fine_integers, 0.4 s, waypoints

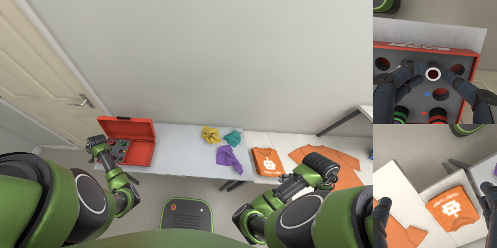R 266 -539 194, 0 0 -100, 42 91 0, 126, tips 0 -75 146, 12 74 147, -12 74 147. L 381 586 56, 0 0 -100, -1 100 0, 25, tips 0 20 146, 12 -19 147, -12 -24 147. Base. Camera 106 7 881, 59 5 -81, 8 -100 0
26600,-53879,19426,6799,30652,28,12610,0,-7487,14558,1151,7365,14673,-1151,7366,14673,38110,58553,5631,199,-31406,-7,2497,0,2036,14561,1152,-1938,14682,-1151,-2404,14658,0,0,0

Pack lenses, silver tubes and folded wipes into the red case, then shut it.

26595,-53864,19445,6799,30651,44,12610,0,-7483,14560,1152,7360,14675,-1151,7360,14675,38092,58656,8406,187,-31411,-30,2594,0,2255,14562,1152,-2138,14682,-1152,-2104,14658,-68,68,5
